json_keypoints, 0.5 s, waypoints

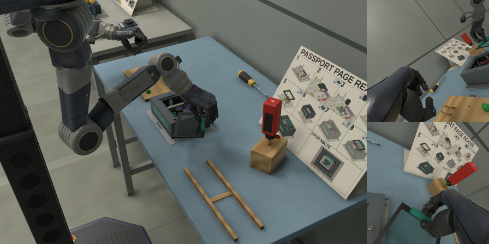R 433 -183 112, 0 0 -100, 85 -52 0, 7, tips 16 34 124, 24 56 125, 7 56 125, -10 42 56, -22 42 51. L 422 312 152, 47 -47 -74, -53 52 -67, 7, tips 18 -31 106, 18 -63 108, 6 -43 74, -10 -41 66, -21 -39 60. Base. Camera -27 -1079 845, 32 74 -59, 90 -43 -6
{"right": {"points": [432.6, -182.5, 232.4, 421.6, -175.7, 112.4, 444.2, -189.6, 112.5], "thumb": [15.5, 34.3, 124.5], "index": [24.3, 56.0, 125.2], "middle": [7.1, 55.6, 125.2], "ring": [-10.0, 42.5, 56.0], "little": [-21.6, 41.6, 51.3]}, "left": {"points": [365.5, 368.6, 240.7, 415.1, 318.7, 142.6, 429.2, 304.7, 160.5], "thumb": [17.8, -31.4, 106.2], "index": [17.7, -62.9, 107.8], "middle": [6.1, -43.5, 74.1], "ring": [-9.7, -40.6, 65.6], "little": [-21.0, -38.7, 60.0]}, "base": [0.0, 0.0, 0.000]}

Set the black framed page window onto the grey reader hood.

{"right": {"points": [457.9, -62.1, 245.6, 448.2, -59.6, 125.6, 467.9, -63.4, 125.6], "thumb": [17.5, 57.6, 115.1], "index": [21.6, 45.9, 121.1], "middle": [5.4, 44.1, 119.5], "ring": [-10.1, 42.7, 55.6], "little": [-21.1, 41.1, 51.8]}, "left": {"points": [365.4, 368.6, 240.7, 415.0, 318.7, 142.6, 429.1, 304.7, 160.5], "thumb": [17.8, -31.5, 106.2], "index": [17.7, -63.0, 108.1], "middle": [5.7, -43.8, 73.9], "ring": [-10.1, -40.7, 65.0], "little": [-20.7, -38.6, 60.0]}, "base": [-0.1, 0.0, 0.000]}
